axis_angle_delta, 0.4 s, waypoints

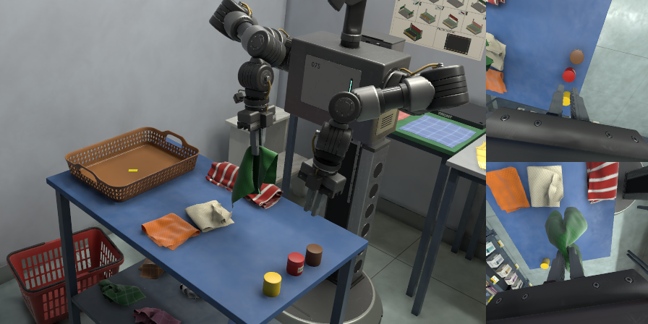R 530 47 268, 0 14 -99, -100 -3 -1, 10. L 559 270 193, 7 -12 -99, 1 99 -12, 14. Base. Camera 1591 918 947, -67 -58 -47, -68 73 7

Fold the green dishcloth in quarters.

right position: 0.0 0.0 0.0; gripper: 0.6
left position: -1.1 -0.4 0.5; rotation: -0.52 -0.32 -0.79 16.0; gripper: 2.8
base: 0.0 0.0 0.0
